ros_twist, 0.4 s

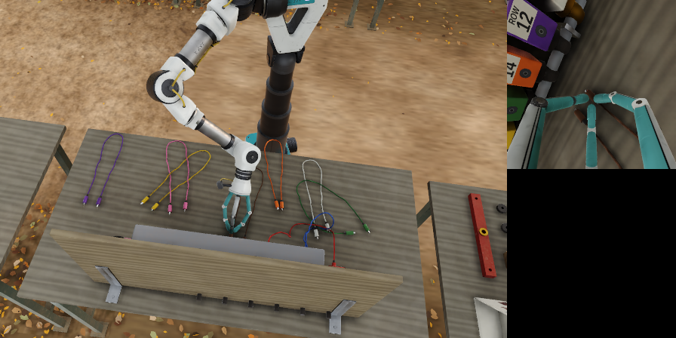R 601 -341 31, 63 -32 -71, -64 31 -71, 10, tips 0 -12 199, 9 6 199, -9 6 199. Base. Camera 1186 -473 1426, -50 16 -85, 23 97 5

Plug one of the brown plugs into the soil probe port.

twist: {linear: {x: 0.005, y: -0.004, z: -0.031}, angular: {x: 0.00, y: 0.00, z: 0.00}}
gripper: {position: 0.013}
thumb: {thumb_x: 0.000, thumb_y: 0.000, thumb_z: 0.000}
index: {index_x: 0.000, index_y: 0.000, index_z: 0.000}
middle: {middle_x: 0.000, middle_y: 0.000, middle_z: 0.000}
cmd_vel: {linear: {x: 0.000, y: 0.000}, angular: {z: 0.000}}
